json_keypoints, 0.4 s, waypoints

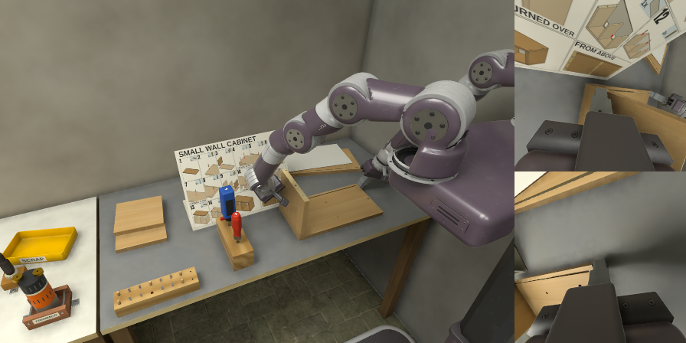R 530 -113 827, 30 31 -90, -16 -91 -37, 0. L 536 273 893, 38 -54 -75, -3 -82 57, 0. Base. Camera -307 698 1659, 76 -31 -57, -39 -92 -2
{"right": {"points": [494.2, -150.2, 934.9, 531.8, -103.5, 830.4, 528.5, -121.7, 823.0]}, "left": {"points": [490.7, 337.5, 983.3, 536.0, 264.9, 898.6, 536.6, 281.3, 887.2]}, "base": [0.0, 0.0, 0.000]}

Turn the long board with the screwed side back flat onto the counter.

{"right": {"points": [487.7, -151.8, 925.7, 525.3, -104.9, 821.4, 521.9, -123.1, 813.9]}, "left": {"points": [488.2, 338.3, 971.9, 533.5, 264.4, 888.2, 534.1, 280.7, 876.6]}, "base": [-0.1, 0.0, 0.000]}
